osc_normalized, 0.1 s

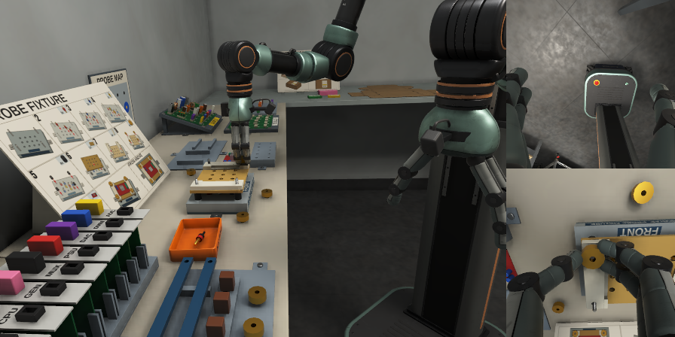R 467 -307 80, 0 0 -100, 67 74 0, 15, tips 0 -16 145, 12 15 146, -12 16 146. L 484 182 114, 0 0 -100, 0 -100 0, 126, tips 0 75 145, 12 -74 147, -12 -74 147. Base. Camera 941 364 348, -56 -75 -35, -79 61 -5

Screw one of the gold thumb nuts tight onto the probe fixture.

[-0.001, 0.002, 0.004, 0.004, 0.001, -0.343, 1.00, 0.000, 0.000, 0.000, 0.000, 0.006, 0.000, 0.000, 0.000, 0.000, 0.000, 0.000, 0.000, 0.000, 0.000, 0.000, -1.00, 0.000, 0.000, 0.000, 0.000, 0.000, 0.000, 0.000, 0.000, 0.000, 0.000, 0.000, 0.000]
